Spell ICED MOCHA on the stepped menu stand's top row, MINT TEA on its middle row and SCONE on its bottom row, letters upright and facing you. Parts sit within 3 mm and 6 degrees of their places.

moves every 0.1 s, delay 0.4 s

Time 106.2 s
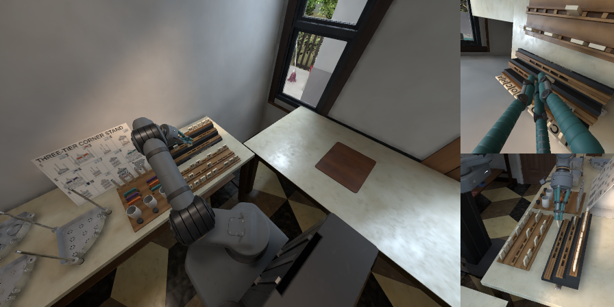C549 R429667423544576547521543412011e428591346

R497506502501500501500
R500504500
hold
hold
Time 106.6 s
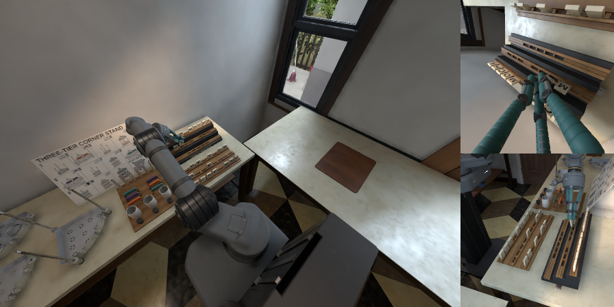C549 R418671427541577548520544412011e425599350

hold
R500501501
R500503502
R500504502
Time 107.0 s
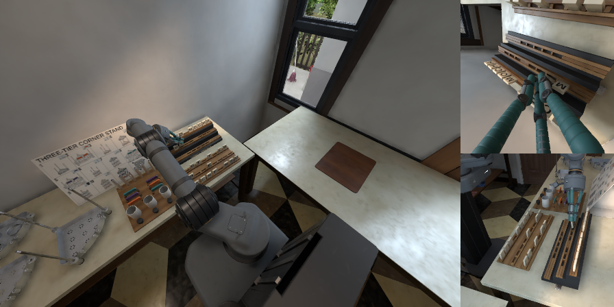C549 R417672427541577548519544413011e425600350

R500505500
R500505499
R501504501
R502502502
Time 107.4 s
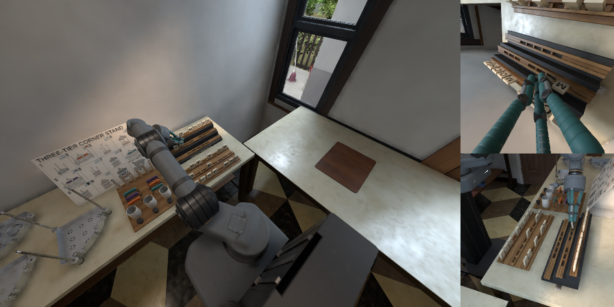C549 R417673428541577548519545413011e425601350

R501502501502499498500
R499503499503500496500
R497503499503500496500
R496503501502500497500
